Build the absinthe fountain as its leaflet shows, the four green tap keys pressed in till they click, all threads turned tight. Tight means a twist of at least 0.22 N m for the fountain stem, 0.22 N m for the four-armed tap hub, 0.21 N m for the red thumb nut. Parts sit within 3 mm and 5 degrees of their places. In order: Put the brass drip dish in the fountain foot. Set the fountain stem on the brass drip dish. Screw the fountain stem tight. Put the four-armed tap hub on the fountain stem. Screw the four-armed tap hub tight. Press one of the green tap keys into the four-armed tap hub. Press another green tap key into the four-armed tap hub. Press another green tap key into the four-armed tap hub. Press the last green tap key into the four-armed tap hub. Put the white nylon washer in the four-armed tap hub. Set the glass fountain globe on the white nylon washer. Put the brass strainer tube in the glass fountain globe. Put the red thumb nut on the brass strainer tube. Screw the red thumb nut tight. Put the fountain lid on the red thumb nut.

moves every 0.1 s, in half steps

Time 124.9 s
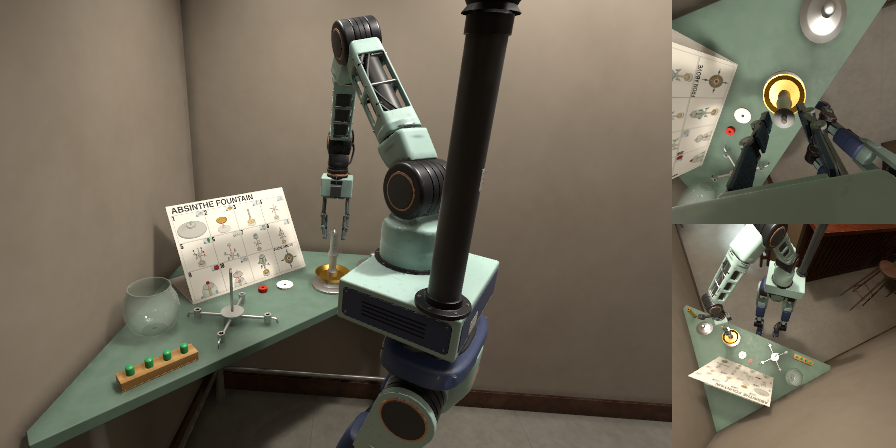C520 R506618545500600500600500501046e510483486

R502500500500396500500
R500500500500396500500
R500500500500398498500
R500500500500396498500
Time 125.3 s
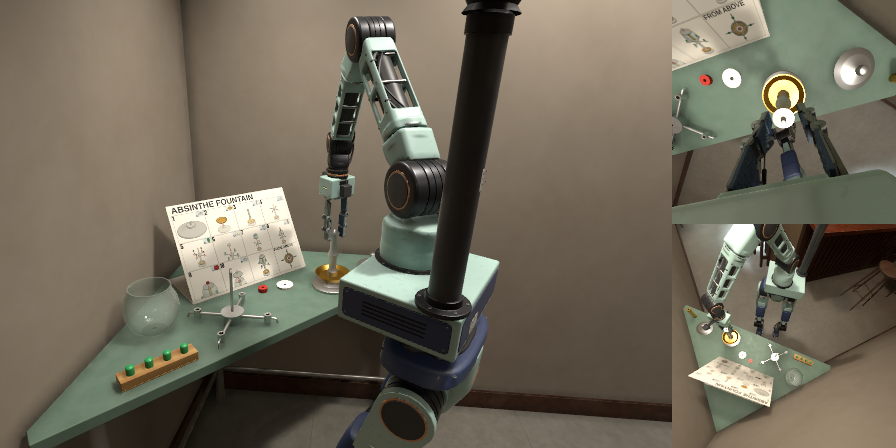C520 R506618545501600500570499571046e517482488

R500500500500396500500
R502500500500396500500
R502500500500398500500
R500500500500396500500
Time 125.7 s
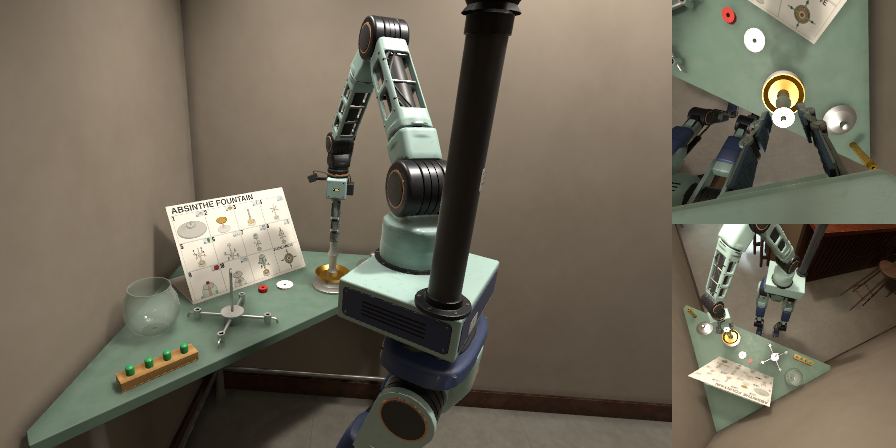C520 R506618545500600500499500600046e525481490

R500500500500396500500
R500500498500396498500
R500502498500396498500e526504511
R500502500498396500500
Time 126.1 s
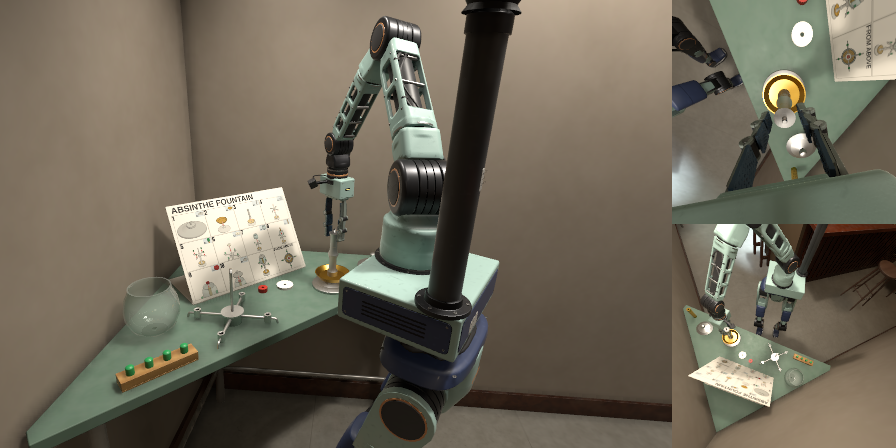C520 R506618545501600500435500576046e532482493

R502500502498398500500
R502500502500420500500
R500500500500460500500
R498500498
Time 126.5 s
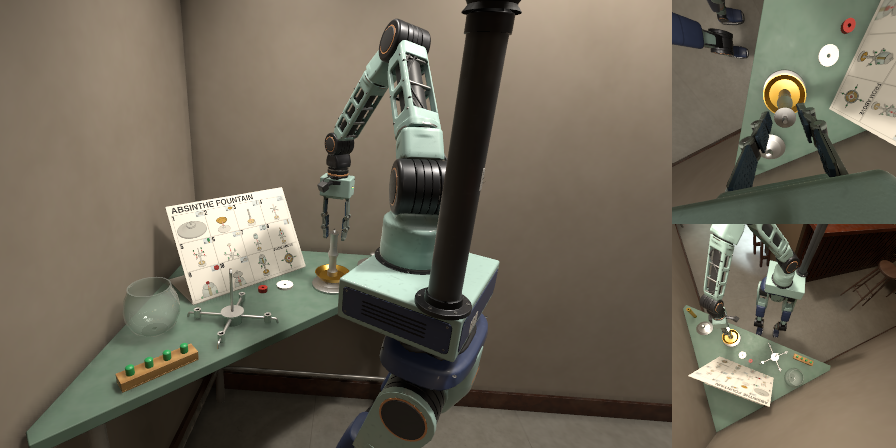C520 R506618545500600500404500528046e538483495

hold
R500500500500502500460
R500500500500502500460
R500500500500500500460
